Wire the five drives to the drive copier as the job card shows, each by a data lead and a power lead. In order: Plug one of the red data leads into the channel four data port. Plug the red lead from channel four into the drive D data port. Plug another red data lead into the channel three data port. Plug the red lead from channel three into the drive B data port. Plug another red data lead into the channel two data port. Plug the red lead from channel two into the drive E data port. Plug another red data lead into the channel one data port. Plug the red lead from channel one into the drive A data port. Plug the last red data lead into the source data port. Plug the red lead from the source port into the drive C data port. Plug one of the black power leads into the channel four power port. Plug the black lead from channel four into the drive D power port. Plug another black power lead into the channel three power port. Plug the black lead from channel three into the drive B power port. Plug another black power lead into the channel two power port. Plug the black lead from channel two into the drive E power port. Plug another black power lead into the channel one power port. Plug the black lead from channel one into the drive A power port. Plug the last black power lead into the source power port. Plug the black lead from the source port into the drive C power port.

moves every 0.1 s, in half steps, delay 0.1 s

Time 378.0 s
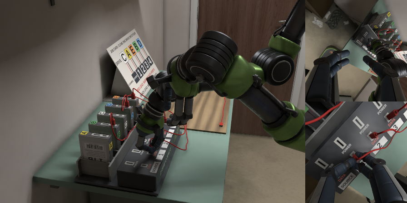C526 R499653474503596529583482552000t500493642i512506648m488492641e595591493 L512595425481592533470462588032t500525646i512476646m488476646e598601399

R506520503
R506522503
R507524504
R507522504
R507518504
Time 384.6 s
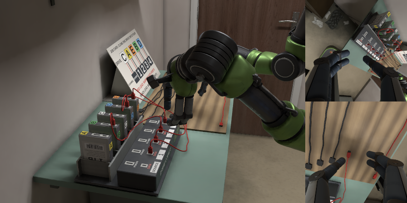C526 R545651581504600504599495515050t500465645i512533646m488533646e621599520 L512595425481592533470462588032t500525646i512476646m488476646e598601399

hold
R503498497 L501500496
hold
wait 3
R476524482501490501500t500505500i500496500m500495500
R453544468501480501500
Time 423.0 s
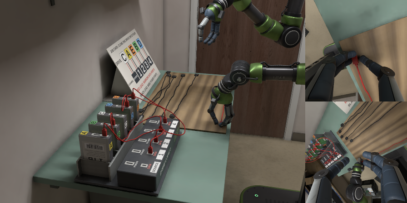C526 R557596593467592480570538561031t500475646i512524647m488524647e657601627 L570670547501600493423505564013t500516645i512490644m488483647e663597513

Lt500489501i500499502
Li500502503
Li500504502m500504499
Li500508502m500507498
L507508498501500499500t500495498i500510501m500510497
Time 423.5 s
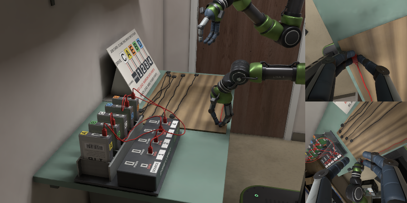C526 R557595593467592480570538561031t500475646i512524647m488524647e657600627 L569669547500600493423504564006t500511648i512490647m488486647e663597513

Li500510501m500511497
Li500509499m500512496
Li500507498m500512496
Li500504496m500511495
hold
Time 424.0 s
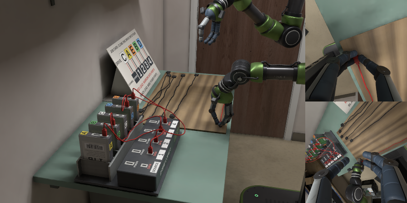C526 R557595593467592480570538561031t500475646i512524647m488524647e657600627 L570669547500600493423504564005t500514648i512494648m488490647e664597513

hold
Li500495500m500498499
Li500491502m500498499
Li500488503
L506500500i500488504m500503499
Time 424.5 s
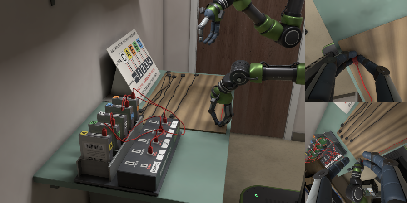C526 R557596593467592480570538561031t500475646i512524647m488524647e657600627 L569669547500600494423504564005t500511647i512493645m488485647e664597513

L507494498i500489505m500507499
L507490498i500493505m500510499
L506484500
L503472506i500510496m500506498
L506464511m500508496
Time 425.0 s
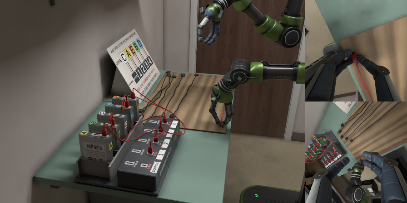C526 R557595593467592480570538561031t500475646i512524647m488524647e657601627 L570668547501600494423504564010t500510647i512482651m488486648e664597513

L506460514m500510494
L507460515i500509496m500511493
L506470511i500514495m500512494
Li500517493m500512495
hold
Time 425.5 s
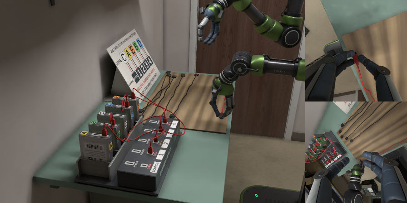C526 R557596593467592480570538561031t500475646i512524647m488524647e657600627 L571661550501600494423504564007t500514648i512490647m488490645e664597512

Li500503499m500498502
Li500503499m500496504
Li500504498m500495505
Li500501500m500500502
Li500499501m500507499
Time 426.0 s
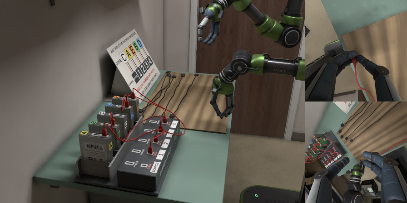C526 R557596593467592480570538561031t500475646i512524647m488524647e657600627 L571660550501600494423504564004t500509647i512493646m488483650e664597512

Li500497501m500509497
L501478501
L500442503i500499500
L493410513508500500500m500506498
L483392531520502500500
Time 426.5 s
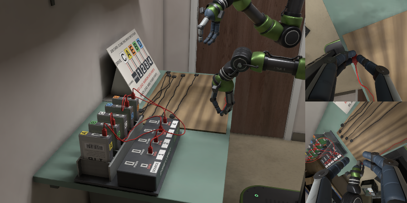C526 R557596593467592480570538561031t500475646i512524647m488524647e657600627 L570654550501600495423504564005t500509647i512491647m488485650e664597512

R504498499 L471392553531506500500i500501500
L460400573542510499500
L453410583549512498500
L449416587557514499500
R504500499 L449418590561516498500
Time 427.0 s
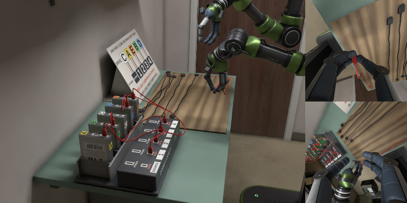C526 R557595593467592480570538561031t500475646i512524647m488524647e657600627 L563636563502598519426488567004t500509647i512492647m488484650e658599515

L449418590564516498500
L449418587565516499500
R504498499 L450418583565516499500
R504498499 L456424571561514498500
L464432560554510496500
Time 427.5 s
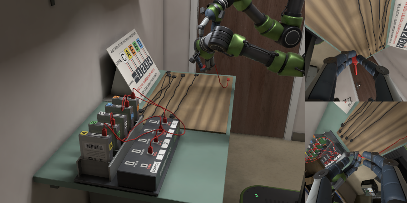C526 R557595593467592480570538561031t500475646i512524647m488524647e657600627 L553619582508581559434460563004t500509647i512492647m488484650e644601520

L474448541540508497500
L485468524524504498500
hold
hold
hold
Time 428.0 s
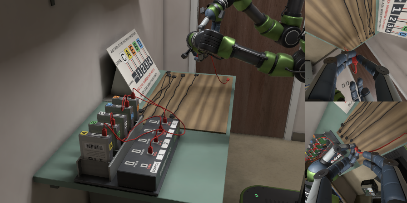C526 R557595593467592480570538561031t500475646i512524647m488524647e657601627 L548611589512566574435448556004t500509647i512492647m488484650e636601522

hold
L503500500
hold
hold
hold
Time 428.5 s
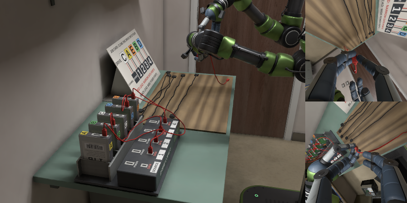C526 R557595593467592480570538561031t500475646i512524647m488524647e657601627 L548611589512566574435448556004t500509647i512492647m488484650e636601522

R497520497
R490542493
R487560490
R484564490
R486556492
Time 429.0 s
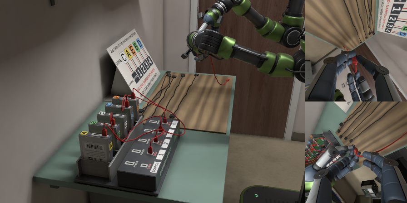C526 R555603592468593480570537561031t500475646i512524647m488524647e659601627 L548611589512566574435448556004t500509647i512492647m488484650e636601522

R489544494
R493530496
R497518497
hold
hold
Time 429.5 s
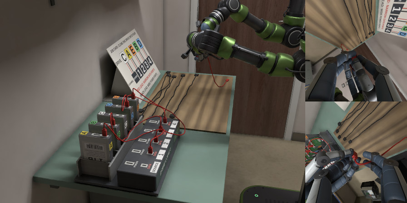C526 R553610591467592480570538561032t500475646i512524647m488524647e661601627 L548611589512566574435448556004t500509647i512492647m488484650e636601522

hold
hold
hold
hold
hold
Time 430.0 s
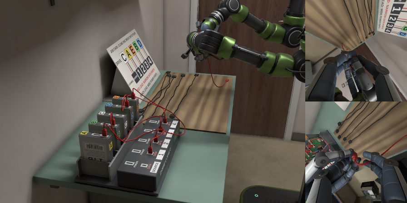C526 R553610591467592480570538561032t500475646i512524647m488524647e661601627 L548611589512566574435448556004t500509647i512492647m488484650e636601522

Rt500505500i500495500m500495500
hold
Rt500505500i500495500m500495500
Rt500505500i500495500m500495500
Rt500505500i500495500m500495500
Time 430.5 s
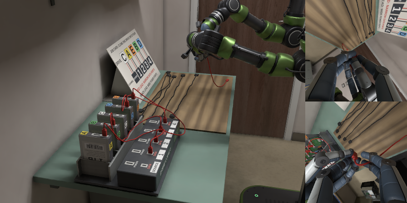C526 R553610591467592480570538561020t500481646i512519647m488518647e661601627 L548611589512566574435448556004t500509647i512492647m488484650e636601522

Rt500505500i500495500m500495500
Rt500505500i500495500m500495500
Rt500505500i500495500m500494500
Rt500505500i500495500m500493499
Rt500501500i500495500m500492499
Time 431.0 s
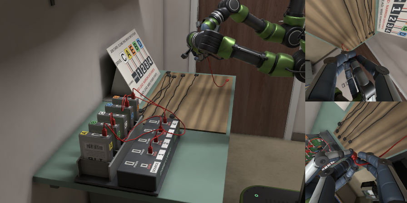C526 R553610591467592480570538561009t500487646i512512647m488515648e661601627 L548611589512566574435448556004t500509647i512492647m488485650e636601522

Ri500495500m500492499
Ri500494500m500491499
Ri500494499m500490498
Rt500501499i500499499m500489498
Rm500489498
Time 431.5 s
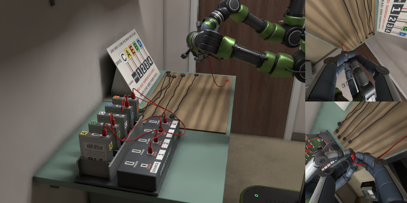C526 R553610591468593481570537561006t500486646i512506647m488512649e661601627 L548611589512566574436448556004t500510647i512492647m488485649e636601522

Rm500489497
Rt500504499i500498500m500492497
Rt500507497i500495498m500490495
Rt500511496i500493497m500487494 Lt500497499m500505499
Rt500511495i500492497m500486494 L504498501t500499500m500502500
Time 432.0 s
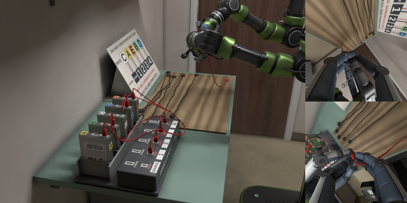C526 R553610591468593481570537561004t500487646i512506646m488511649e661601627 L548611589512566574436448556004t500510647i512492647m488485649e636601522

L503498497t500501500i500499500m500499500
L500500489t500502500i500498500m500498500
L497500480t500503499i500496500m500496499
L493502473t500504499i500495500m500494499
L490502468t500509499i500490500m500489499
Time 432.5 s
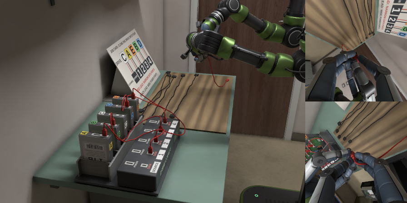C526 R553610590467592480570538561000t500489645i512506647m488505646e661601627 L547611586512566574435448556010t500514647i512489647m488484648e636601522

R501500501t500508497i500494497m500494497 L490502468t500516499i500483500m500482498
Rt500504499i500495498m500500501 L488502469t500521499i500477500m500480498
Rt500502500i500496498m500502501 L488504469t500523500i500476500m500480499
L488504469t500516500m500488500
Rt500503499i500495498 L493502476m500495500
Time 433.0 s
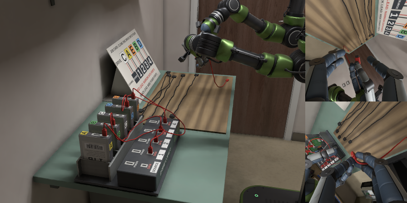C526 R553610591467592480570538561000t500489645i512507647m488501645e661601627 L545612580512566574435448556065t500541646i512461647m488458647e634601522

hold
hold
hold
hold
R479502507513500487500t500505498i500493497m500498499 L502482472486506514500t500494500i500507500m500506500
R455504515525502471500t500511495i500489495m500494497 L503466439474512530500t500489500i500512500m500512500
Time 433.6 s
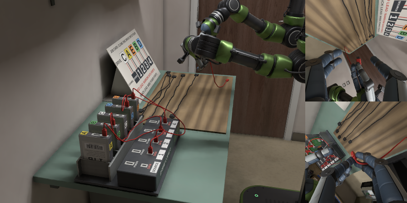C526 R553610591468593481570537561000t500489645i512507647m488502645e660601627 L544612578512566574436448556069t500544646i512458647m488458647e633601522

R434504519535504459500t500517491i500484492m500489494 L504450412461514543500t500489500i500512500m500512500
R428502522540508450500t500517491i500483492 L503446400455516546500t500488500i500512500m500512500
R430496524542512449500 L504444395453514546500t500495499i500504499m500504499
R437490525543514447500t500519490i500480490m500489494 L507444395451514545500t500481494i500515496m500515496
R445486525540516453500t500523487i500477488m500486493 L511446402454512539500t500496499i500503499m500503499
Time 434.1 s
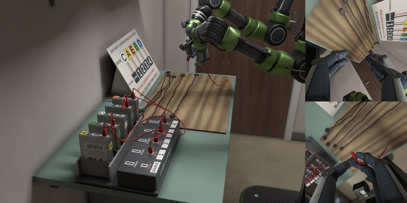C526 R542612595493600502578504563000t500492643i512507647m488498643e635595621 L544604562498583556455449573040t500529646i512472647m488472647e632601521

R455484523536514460500t500519490i500480490m500490495 L513450412457508533500t500483495i500513497m500513497
R472488517526510473500t500518490 L510466440471506522500t500505503i500497502m500497502
Rt500515493i500483492m500493496 Lm500497502
R497496506 L504492490493502504500t500509503
hold
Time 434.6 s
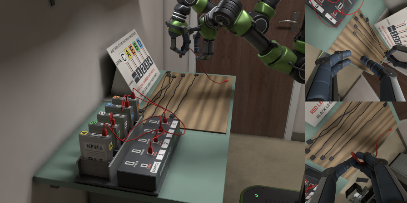C526 R533610599521595524579469553000t500492644i512507647m488497643e614584615 L544596545481592534469462587029t500523645i512478646m488478646e631601520

hold
hold
hold
hold
hold
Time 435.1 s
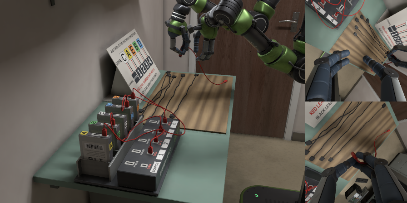C526 R533610600521595524579469553000t500492644i512507647m488497643e614584615 L544595545481592533469462587032t500525646i512476647m488477647e630601520

hold
hold
B500503500
B500508500
B500514500
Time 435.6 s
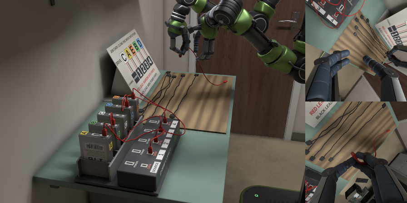C526 R533610599521595524579469553000t500492644i512507647m488497643e614584614 L544595545481592533469462587032t500525646i512476647m488477647e630601520

B500521500
B500528499
L501500493 B500534499
B500539499
B500545500
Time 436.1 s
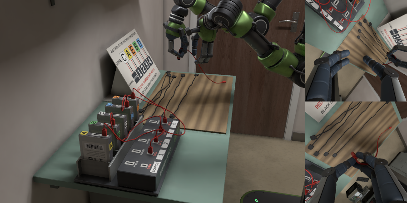C526 R530610586521595524579469553000t500492644i512507647m488497643e609584599 L541595532481592533469462587032t500525646i512476647m488477647e626601504

B500549499
B500553499
B500557499
B500561499
B500563499
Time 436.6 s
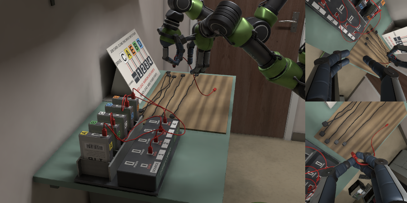C526 R523610559521595524579469553000t500492644i512507647m488497643e602584571 L534595505481592533470462588032t500525646i512476647m488477647e618601476

B500564499
B500565499
B500566499
B500566499
B500565499
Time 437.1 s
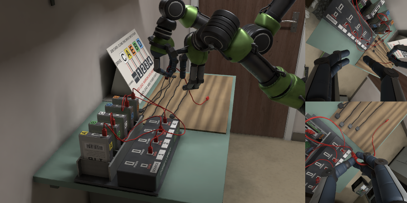C526 R514610529521595524579469552000t500492644i512507647m488497643e595584544 L525596475481592533470462588032t500525646i512476647m488477647e611601449

B499563499
B499560500
B500557500
B500554499
B500550499
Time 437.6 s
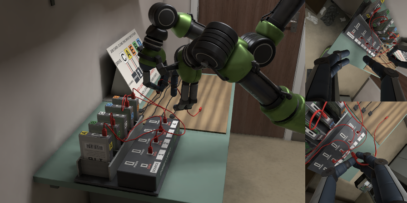C526 R506609497521595524580469552000t500492644i512507647m488497643e587584512 L517596443481592534470462588032t500525646i512476647m488477647e602601417

B500545499
B500540499
B500535499
B500529500
B500522500
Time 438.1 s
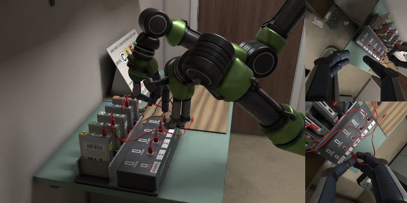C526 R500610475521595524580469552000t500492644i512507647m488497643e581584490 L510596421482592534471462588032t500525646i512476647m488477647e596601395

B500515500
B500509500
hold
hold
hold
